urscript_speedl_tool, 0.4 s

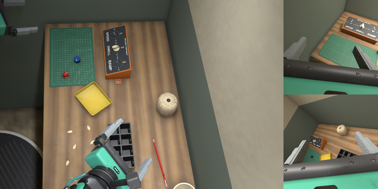R 59 742 246, 49 42 77, 63 44 -64, 110. L -297 919 748, 80 38 47, 48 7 -88, 110. Camera 1090, 10 89 45, 99 -11 0

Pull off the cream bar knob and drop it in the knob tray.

speedl(in_tool([-0.038, -0.039, 0.071, 0.04, -0.06, -0.22]), a=5) # right
rq_move(21) # right
speedl(in_tool([0.000, 0.000, 0.000, 0.00, 0.00, 0.00]), a=5) # left
rq_move(0) # left
